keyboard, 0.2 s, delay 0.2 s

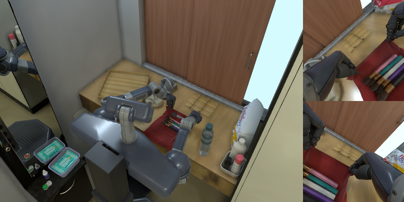R 247 1365 1148, 5 94 34, 57 -31 76, 0, tips 16 52 122, 23 51 126, 4 48 126, -12 47 121, -28 49 109. L 116 1373 1266, 6 98 -17, -81 -5 -59, 0, tips 14 -41 126, 17 -53 126, 4 -48 126, -13 -47 122, -28 -49 109. Base. Camera 2235, -1 72 70, 100 1 0

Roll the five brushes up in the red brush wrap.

R> d2 r3 w3 k1 j1 L> d1 r3 w2 i1 l1
